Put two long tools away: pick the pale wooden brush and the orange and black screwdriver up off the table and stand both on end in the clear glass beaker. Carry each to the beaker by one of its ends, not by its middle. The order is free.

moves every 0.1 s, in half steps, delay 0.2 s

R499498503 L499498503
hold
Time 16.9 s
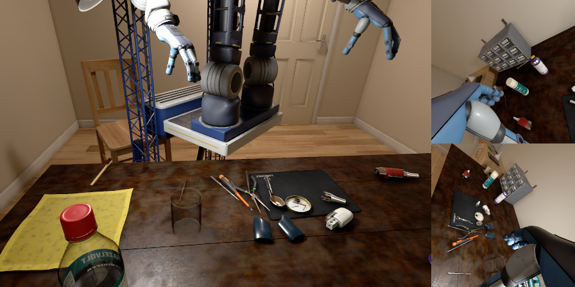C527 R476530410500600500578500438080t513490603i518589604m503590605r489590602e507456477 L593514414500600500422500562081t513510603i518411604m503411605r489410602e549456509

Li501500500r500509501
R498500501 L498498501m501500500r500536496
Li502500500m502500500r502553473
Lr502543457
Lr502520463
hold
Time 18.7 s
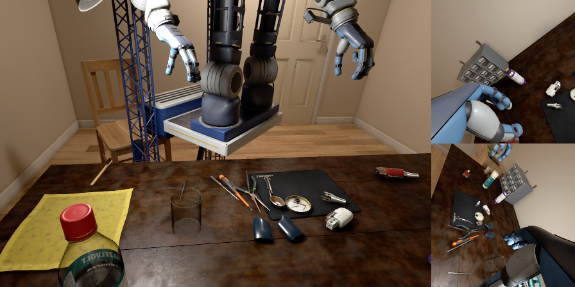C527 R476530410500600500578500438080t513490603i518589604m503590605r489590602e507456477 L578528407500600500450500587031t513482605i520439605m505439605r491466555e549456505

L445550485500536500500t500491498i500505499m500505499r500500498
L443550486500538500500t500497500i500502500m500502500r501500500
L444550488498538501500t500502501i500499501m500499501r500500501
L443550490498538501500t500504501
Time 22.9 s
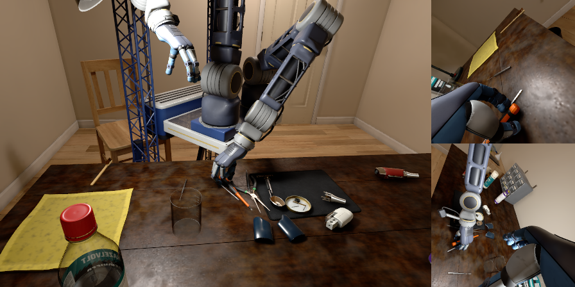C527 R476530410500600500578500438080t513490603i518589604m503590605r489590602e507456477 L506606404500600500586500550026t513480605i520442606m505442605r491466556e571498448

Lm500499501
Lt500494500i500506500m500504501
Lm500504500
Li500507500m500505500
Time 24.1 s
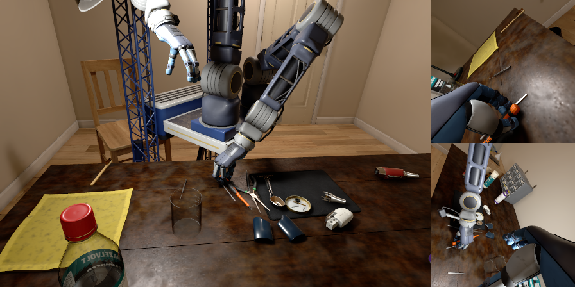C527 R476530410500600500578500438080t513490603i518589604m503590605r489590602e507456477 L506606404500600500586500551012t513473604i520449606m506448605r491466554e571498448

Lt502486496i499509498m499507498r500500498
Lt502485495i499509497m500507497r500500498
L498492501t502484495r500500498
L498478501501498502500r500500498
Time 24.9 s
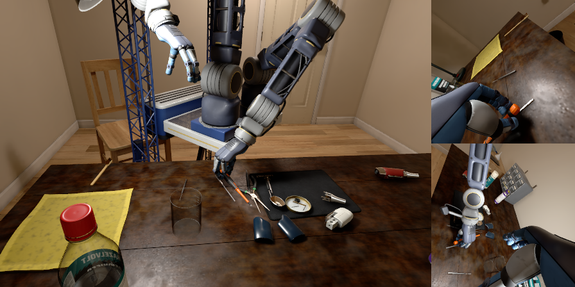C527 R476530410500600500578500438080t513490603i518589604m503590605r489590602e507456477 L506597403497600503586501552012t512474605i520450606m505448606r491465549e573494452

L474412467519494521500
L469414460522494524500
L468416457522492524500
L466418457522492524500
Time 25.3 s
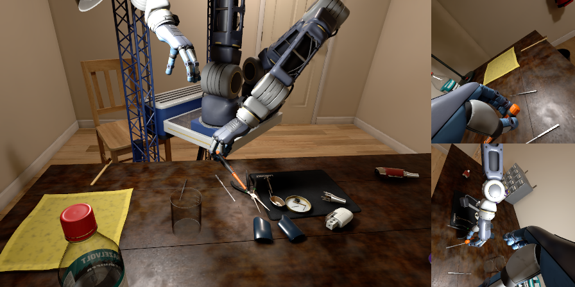C527 R476530410500600500578500438080t513490603i518589604m503590605r489590602e507456477 L500578397482597517583506556012t512474605i520450606m506448605r491465547e577493454

L466424457523492525500
L468434457523492525500
L467446459525492525500
L467454459525490525500
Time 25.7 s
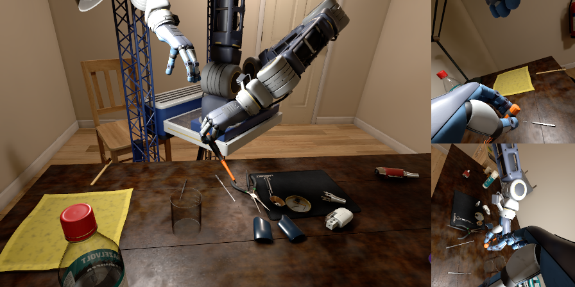C527 R476530410500600500578500438080t513490603i518589604m503590605r489590602e507456477 L493561387463587531577511563012t512474605i520450606m506448605r491465547e575498449

L467460459523490525500
L468468461523492525500
L468474461523492525500
L468476461522492524500
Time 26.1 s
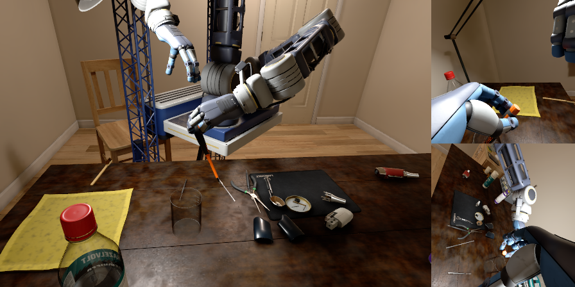C527 R476530410500600500578500438080t513490603i518589604m503590605r489590602e507456477 L485552378445571543571512570012t512474605i520450606m506448605r491465547e571507442

L468480463522492524500
L472486466521492522500
L476490473517494517500
L483492483511496513500t502488496m499505498r500499499
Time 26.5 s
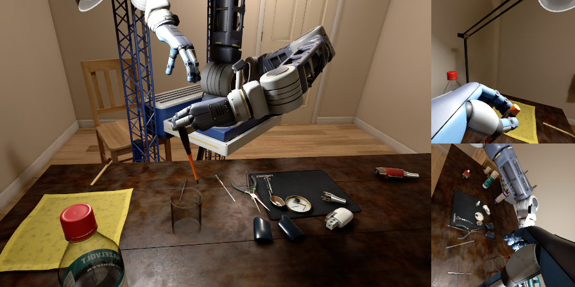C527 R476530410500600500578500438080t513490603i518589604m503590605r489590602e507456477 L478547369431552550564512576012t512474605i520450606m506448605r491465547e564517436

L490494491506496509500
hold
hold
hold
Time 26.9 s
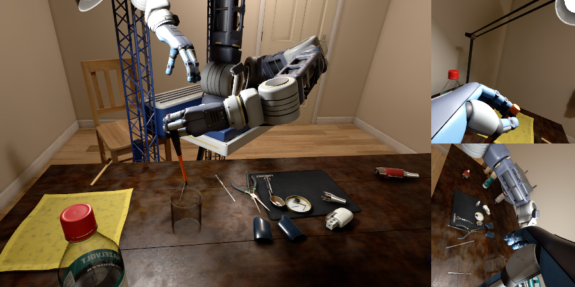C527 R476530410500600500578500438080t513490603i518589604m503590605r489590602e507456477 L476546366426544551561512578012t513474605i520450606m505448605r491464546e561521434

L498514501500500500500
L500534500
L502552499501502502500
L503564497499502503500
L503570497
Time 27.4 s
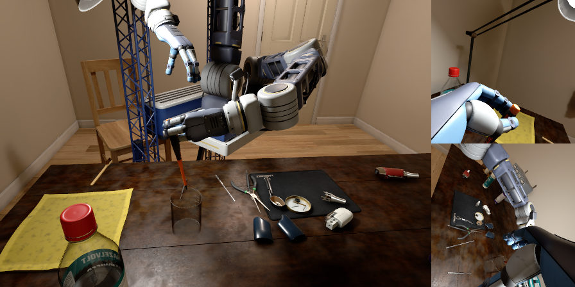C527 R476530410500600500578500438080t513490603i518589604m503590605r489590602e507456477 L476551366426544552561512578012t513474605i520450606m505448605r491464546e562526433

L504568494
L506564493500500500500
L505558496
L504544499
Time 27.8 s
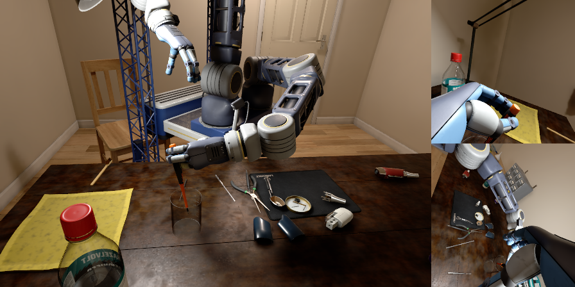C527 R476530410500600500578500438080t513490603i518589604m503590605r489590602e507456477 L477567365426543552562513577012t513474605i520450606m505448605r491464546e561536431

L500528500
L498512501
hold
hold
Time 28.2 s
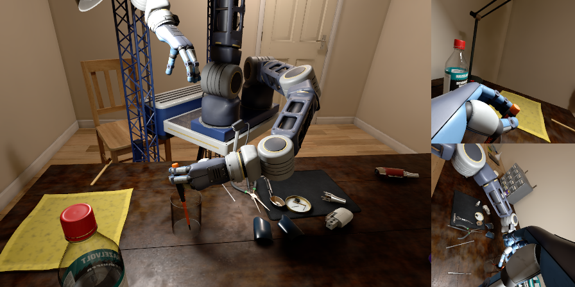C527 R476530410500600500578500438080t513490603i518589604m503590605r489590602e507456477 L478576364426543552562513578012t513474605i520450606m505448605r491464546e559541431

Lt501491497i499505498m500504498
Lt500497499i500502499m500501499
Lt500501500i500499500m500499500
Lt500503500i500497500m500497500
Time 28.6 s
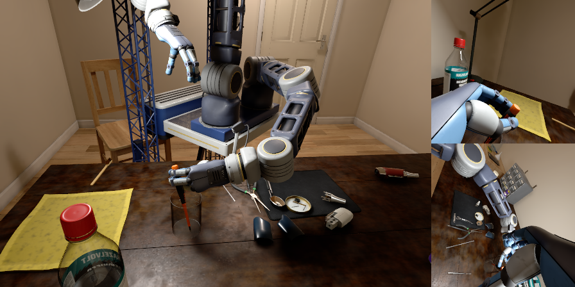C527 R476530410500600500578500438080t513490603i518589604m503590605r489590602e507456477 L478576364426543552562513578013t513474604i520450606m505448605r491464546e559541431

Lt500505500i500495500m500495500
Lt500508500i500490500m500492500r500501504
Lt500505500i500492500m500494500r500503505
Li500496500m500497500r500502506
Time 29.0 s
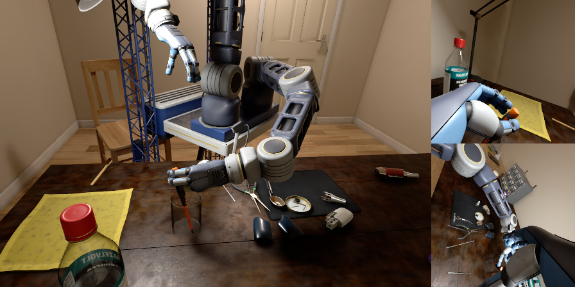C527 R476530410500600500578500438080t513490603i518589604m503590605r489590602e507456477 L478576364426543552562513578024t512479605i520444606m505443605r491464547e559541431

Lr500501505
Lr500500504
hold
hold
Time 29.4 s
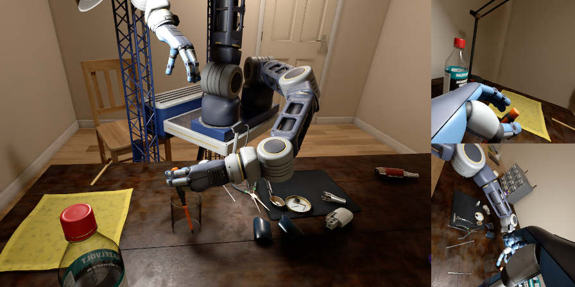C527 R476530410500600500578500438080t513490603i518589604m503590605r489590602e507456477 L478576364426543552562513578030t512482605i520440606m505440605r491466554e559541431

hold
Ri501500500r500493501
Rm501500500r500468497
Ri502500500m502500500r501447475
Rr502455458
Rr501478462
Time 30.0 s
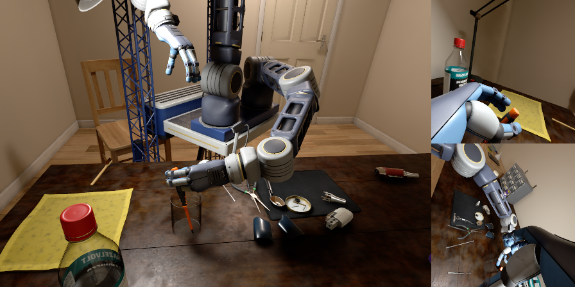C527 R476530410500600500578500438080t513490603i519589604m504590605r490568602e507456477 L478576364426543552562513578030t512482605i520440606m505440605r491466555e559541431

hold
Rr501499493
Rr501500495
R498500505500504500500t500511501i500486501m500488500 L504494499
